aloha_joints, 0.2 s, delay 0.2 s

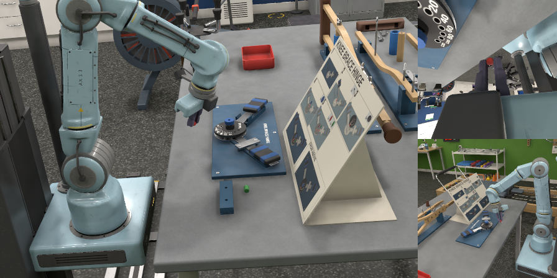R joints 2 3 13 125 -8 81 16, 335 100 880, -29 21 -93, -59 -81 1, 11. Torso joints 308. Base. Camera 447 -1239 1527, -5 88 -47, 100 1 -9
[0.034, 0.044, 0.221, 2.176, -0.134, 1.417, 0.284, 0.15, 0.308, 0.000, 0.000, 0.000]

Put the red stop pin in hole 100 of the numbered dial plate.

[-0.101, -0.024, 0.352, 2.218, -0.464, 1.053, 1.025, 0.10, 0.308, 0.000, 0.000, 0.000]
